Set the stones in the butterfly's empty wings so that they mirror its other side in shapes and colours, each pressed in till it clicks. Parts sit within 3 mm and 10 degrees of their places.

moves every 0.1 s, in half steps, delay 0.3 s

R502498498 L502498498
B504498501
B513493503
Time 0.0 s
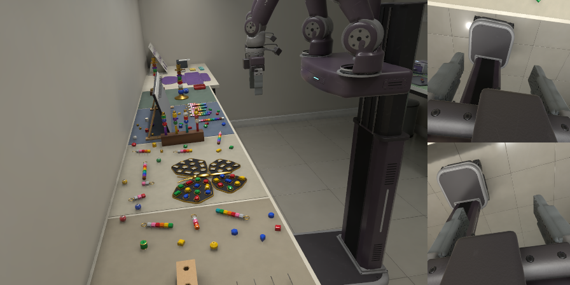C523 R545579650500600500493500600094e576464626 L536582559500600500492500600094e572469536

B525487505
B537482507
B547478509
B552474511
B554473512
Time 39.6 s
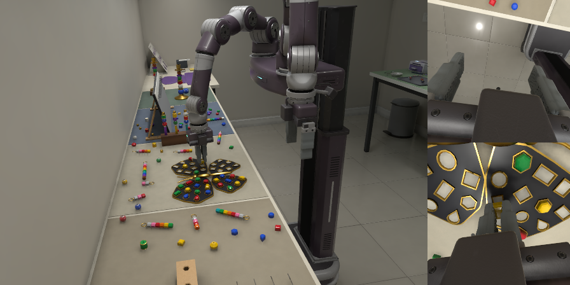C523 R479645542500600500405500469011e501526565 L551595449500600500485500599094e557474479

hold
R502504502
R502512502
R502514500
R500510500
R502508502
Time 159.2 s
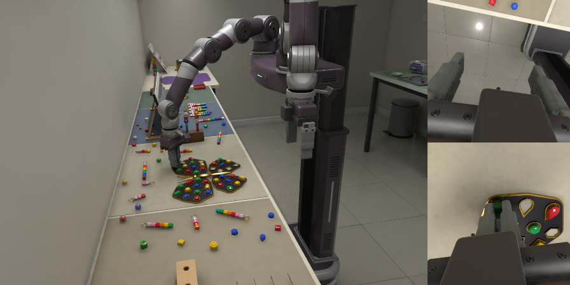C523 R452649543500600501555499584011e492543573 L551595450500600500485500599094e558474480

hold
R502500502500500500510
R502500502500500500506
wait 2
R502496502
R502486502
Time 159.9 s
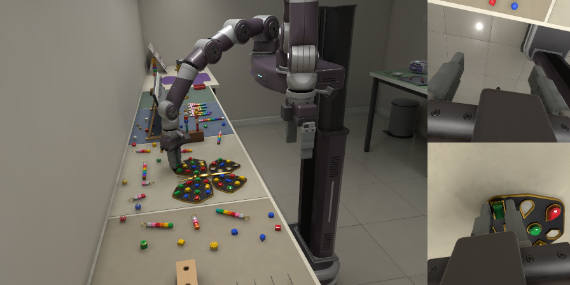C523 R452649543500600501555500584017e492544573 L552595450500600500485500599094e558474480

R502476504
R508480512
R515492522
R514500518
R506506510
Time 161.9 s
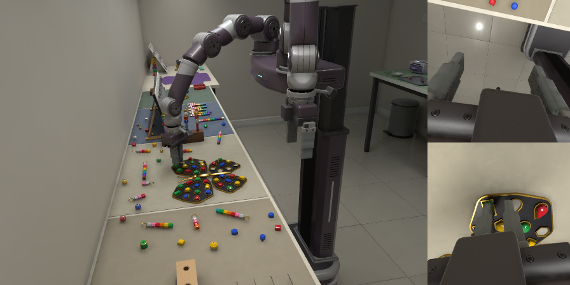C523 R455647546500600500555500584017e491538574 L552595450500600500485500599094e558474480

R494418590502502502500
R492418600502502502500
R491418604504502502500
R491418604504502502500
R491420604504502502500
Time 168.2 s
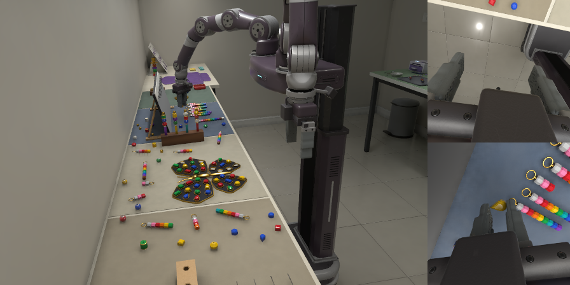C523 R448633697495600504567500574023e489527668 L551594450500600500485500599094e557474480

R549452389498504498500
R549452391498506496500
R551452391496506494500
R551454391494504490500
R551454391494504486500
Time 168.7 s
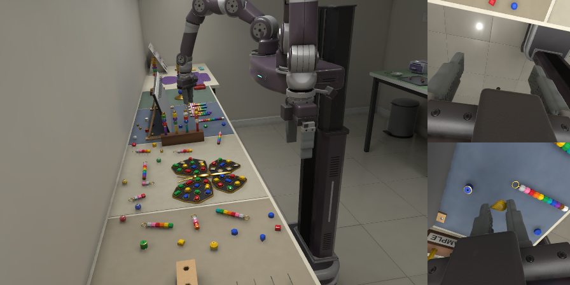C523 R460620667499600501570500572023e489503654 L551594450500600500485500599094e557474480

R553452391496506484500
R553456391500506484500
R553462389502506484500
R553472389502506488500
R551486389504506494500
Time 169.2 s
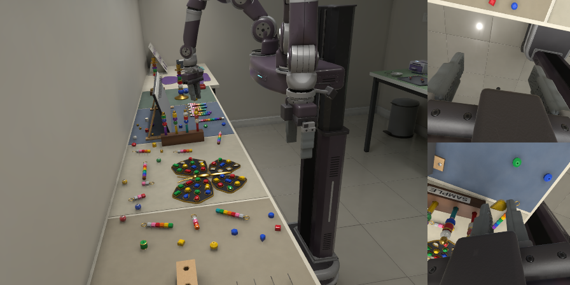C523 R473608638509600499573494568023e492487635 L551595450500600500485500599094e557474480

R551506389506506498500
R551524389506506500500
R547538393506506502500
R545548397506506502500
R544554399504504504500
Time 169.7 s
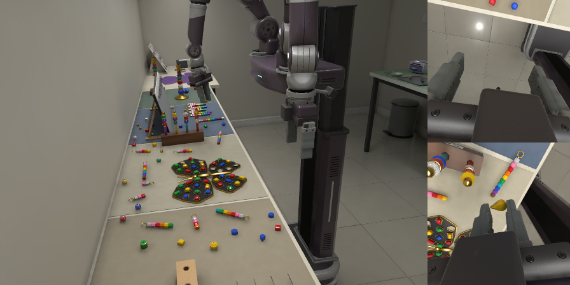C523 R486605608515599505576486564023e497481612 L552595450500600500485500599094e557474480

R544556399504504504500
R546556399504504504500
R545554397502504504500
R545554397500504506500
R545556397496504510500
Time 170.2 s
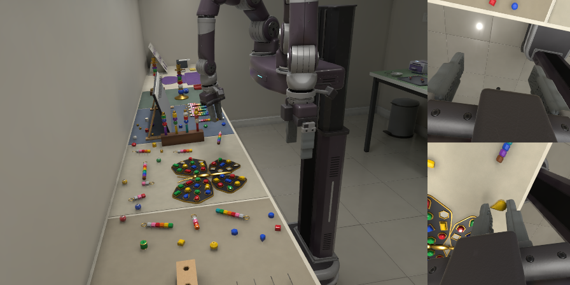C523 R497618580512599511579483559023e501492585 L552595450500600500485500599094e557474480

R541554399500504518500
R538554401509502526500
R534550409513500528500
R530544423509500526500
R521538447506500518500
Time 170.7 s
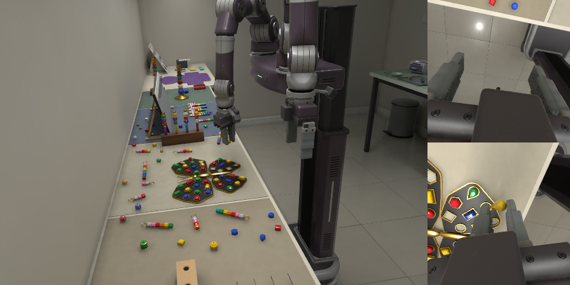C523 R508633552502599514582490556023e515508562 L552595450500600500485500599094e557474480

R509536474502500510500
R502528492
hold
hold
hold
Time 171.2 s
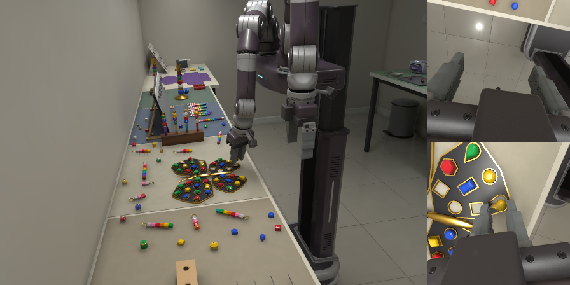C523 R514644537486596523583499556023e531524550 L552595450500600500485500599094e557474480

hold
R500500502
R500504502
R498510504500502500500
R498512504
R500512504
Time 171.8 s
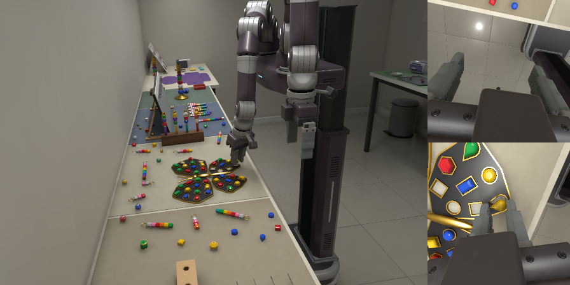C523 R514645537485597522583500556023e531526550 L552595450500600500485500599094e557474480

R500510502
R500508502
hold
R502502502
hold
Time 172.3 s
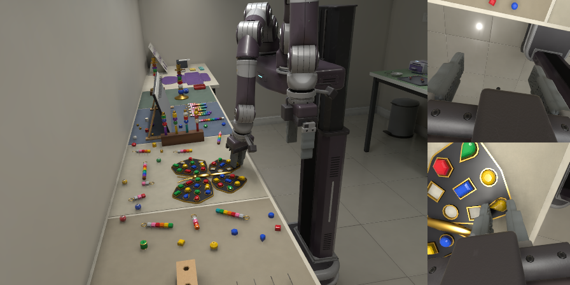C523 R513649537486596522583500555023e530529550 L552595450500600500485500599094e557474480

hold
R500502502498500500506
hold
R500502502500500500500
hold
R502496502498500498500
R500490506488500492500
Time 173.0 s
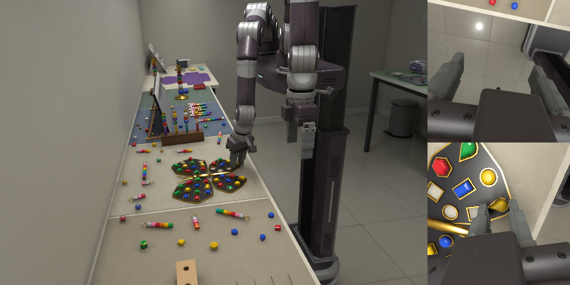C523 R513649537485597522584500555029e530530550 L552595450500600500485500599094e557474480

R498486508476500483500
R500488508471500479500
R496490506472500481500
R480494496482500490500
R470498485
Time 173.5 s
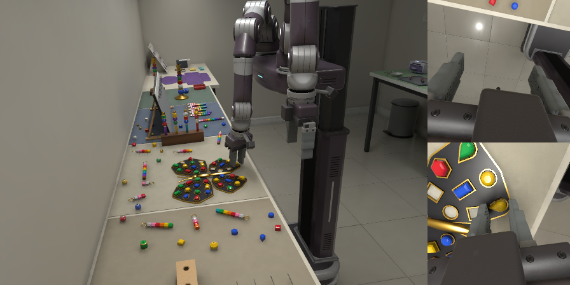C523 R513648538492599513583500555029e527526552 L552595449500600500485500599094e557474480

R480502488
R492504494
R498516502
R500524502
R500524502
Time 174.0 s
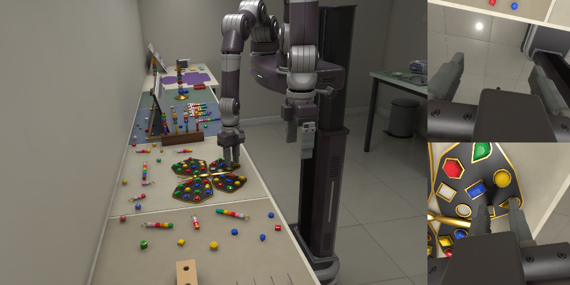C523 R509647536500600500583500555029e519523555 L552595449500600500485500599094e557474480

hold
R500512502
R500504504
R500500504
hold
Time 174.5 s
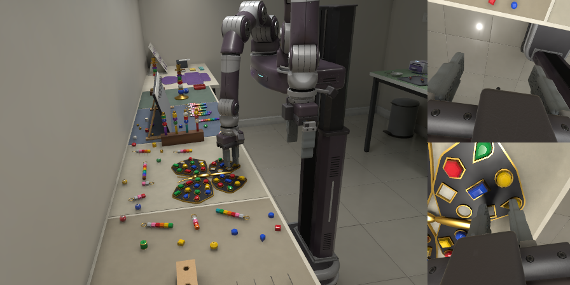C523 R508647536501600501583499555029e518524555 L552594450500600500485500599094e557474479

hold
hold
R500484502500500502521 L496504504500496500460
R498466510 L490516506500492500460
R491456542 L480544510500480500460
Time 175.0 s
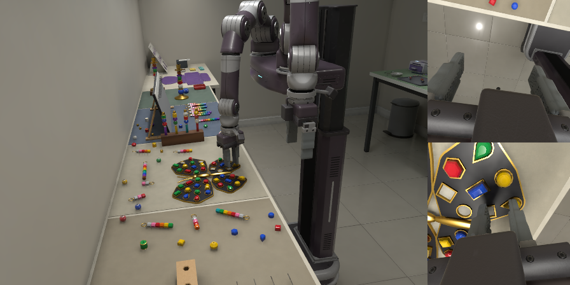C523 R508647536500600500583500555029e519524555 L552595450500600500485500599094e557474480

R484458580 L472574513500466500475
R479464606 L464594515498452500500
R479470618500500498500e447458545 L460604517498444500500e473548473
R479472622e439464549 L462604517500444502500
R477470621 L464600517500448500500
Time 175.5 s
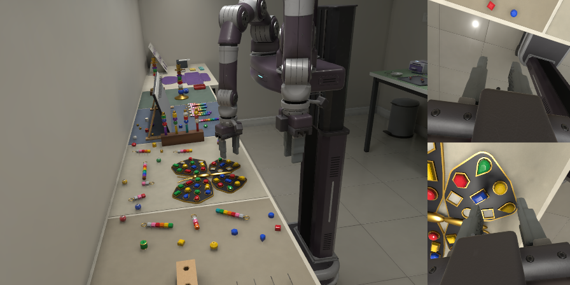C523 R507639544499600500584501555050e516514559 L548604451500600501471499596030e553481475

R475470619 L470586515498460500500
R479472622 L476568511498472500500
R479470624 L488548506
R479470624 L496530502498496502500
R479470622 L500512502498498502500
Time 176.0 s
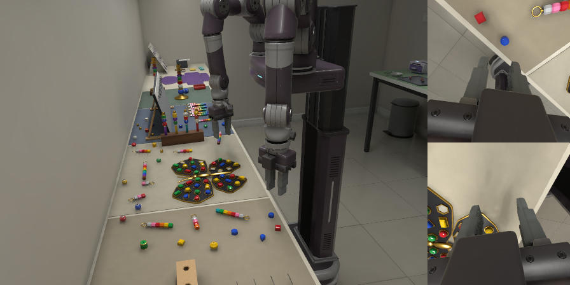C523 R500631576500600499583500555050e500504576 L538631455500600501431499572030e542505465

R479470622e469472617 Le502504506
R477470619 L502498502
R479474616
R483476602 Le498500494
R486480584e509486548 L502498502500500500500e496498492
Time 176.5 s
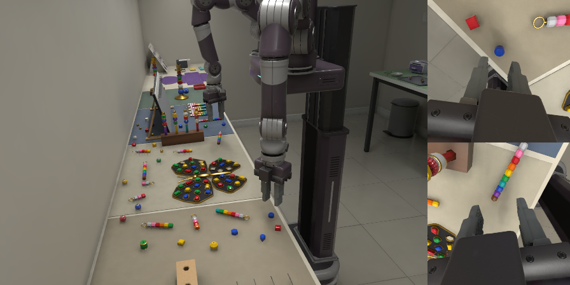C523 R494623608500600499583501555050e489496608 L536639456500600500426500567030e540512465

R491486560e511486550
R493490538
R496494520
hold
hold
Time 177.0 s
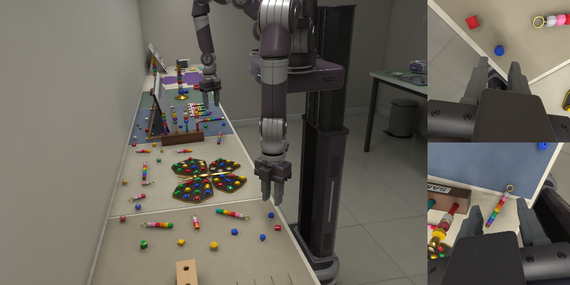C523 R490617632500600500583500555050e490490632 L536639456500600500426500567030e540512465

hold
hold
hold
R504500502
hold
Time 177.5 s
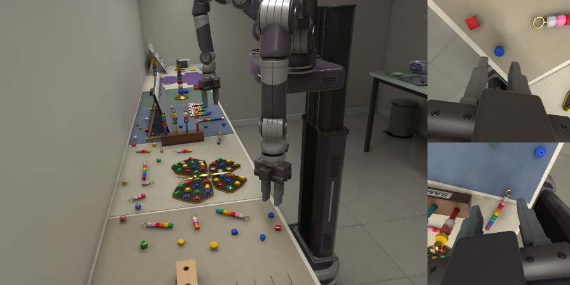C523 R489617635500600500583500555050e491490634 L536639456500600500426500567030e540512465

R502500502
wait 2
L502518500500502500500
L502540502
L500548502500502500500
L500542500
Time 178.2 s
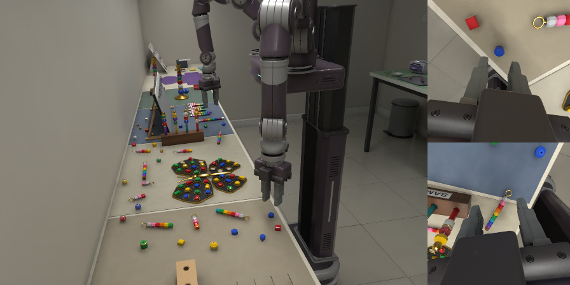C523 R489617635500600500584500555050e491490634 L536639456500600500426500567030e540512465

L502528500
L502516502
hold
hold
hold
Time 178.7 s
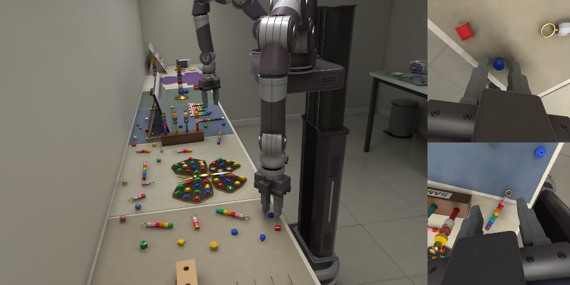C523 R489617635500600500583500555050e491490634 L536650456500600501427500568030e539523464

hold
L502498500500500500470
hold
hold
hold
L502496502498500502500
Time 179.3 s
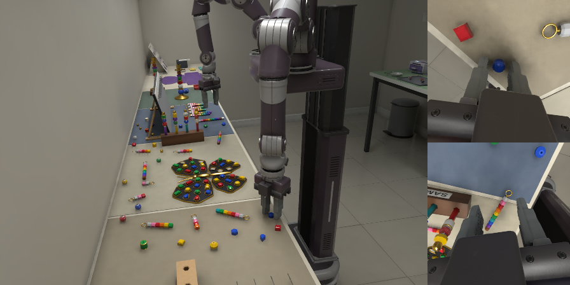C523 R489617635500600500583500555050e491490634 L536651456500600501427500568029e539524464

L502480500494500502500
L500462504492500502500e507466528
Re504500500 L487448530498496502500e493450536
Re506500500 L475442559504490500500e475444543
L462454587506482498500
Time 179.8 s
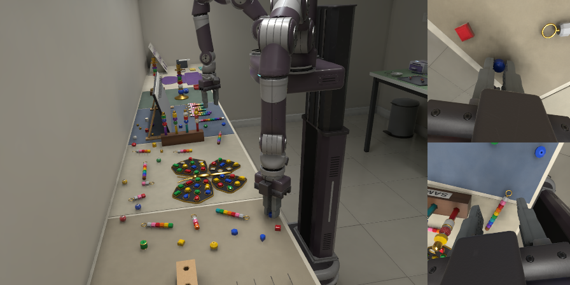C523 R489617635500600500584500555050e491490634 L536649455500600498427501568016e540522465

L453472605506474498500
L447484613504470500500
L447490613504466502500
L447494613502462502500
L447498613502462502500
